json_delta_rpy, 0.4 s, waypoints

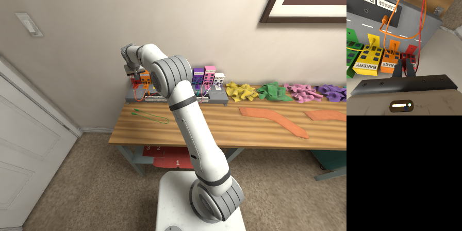R 705 408 153, 48 16 -86, -38 92 -5, 11. Base. Camera 1 151 578, 65 1 -76, 2 -100 0

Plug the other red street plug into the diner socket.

{"arm": {"position": {"x": 35.1, "y": 47.9, "z": -18.8}, "rotation": {"roll": 3.6, "pitch": -2.4, "yaw": -2.1}, "grip": 0.00}, "base": {"forward": -0.1, "left": -0.1, "turn_left": 0.0}}
